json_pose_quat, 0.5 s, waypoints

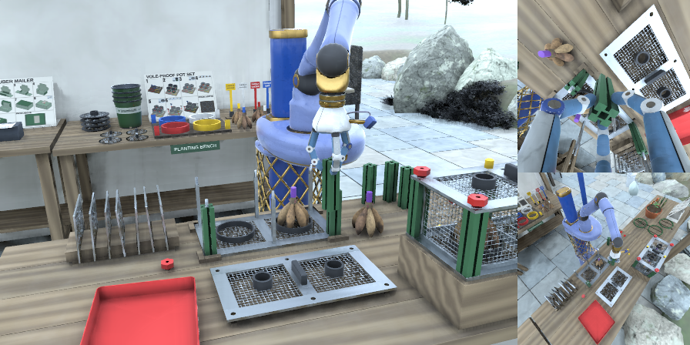R 566 -144 228, -1 1 -100, 33 -94 -1, 27, tips 0 -20 144, 20 10 145, -20 10 146. Base. Camera 1543 -587 584, -91 24 -33, 27 96 -3
{"arm": {"position": [0.566, -0.144, 0.228], "rotation": [0.004, -0.986, -0.169, 0.002], "gripper": 0.027, "thumb": [0.000, -0.020, 0.144], "index": [0.020, 0.010, 0.145], "middle": [-0.020, 0.010, 0.146]}, "base": [0.000, 0.000, 0.000]}

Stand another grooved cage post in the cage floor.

{"arm": {"position": [0.498, -0.272, 0.285], "rotation": [0.001, -1.000, 0.000, 0.006], "gripper": 0.012, "thumb": [0.000, -0.002, 0.135], "index": [-0.009, -0.003, 0.127], "middle": [0.009, -0.005, 0.128]}}
